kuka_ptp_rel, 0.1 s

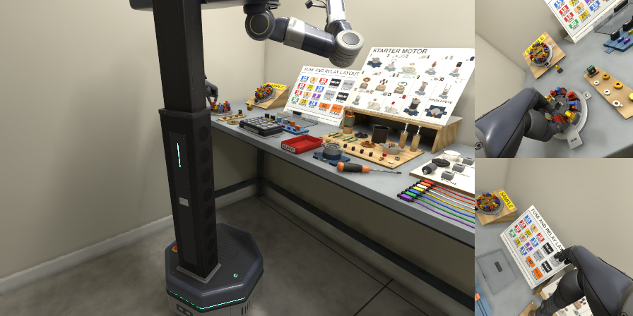R joints 73 77 -49 103 70 -98 17, 462 -372 1237, 0 0 -100, 100 0 0, 96, tips 15 -12 123, 21 106 124, 4 106 125, -13 107 122, -28 104 102. L joints 61 3 -37 106 31 -80 -46, 436 265 936, 6 -2 -100, -92 40 -7, 2, tips 15 -36 125, 16 -60 125, 6 -45 63, -10 -42 56, -22 -42 51. Torso joints 701. Base. Camera -862 -655 1267, 79 46 -40, 50 -87 -1

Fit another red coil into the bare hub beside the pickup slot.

L: PTP_REL {A1 0.03, A2 -0.24, A3 0.08, A4 -0.32, A5 -0.03, A6 0.36, A7 -0.40}
L: GRIP(0.0)
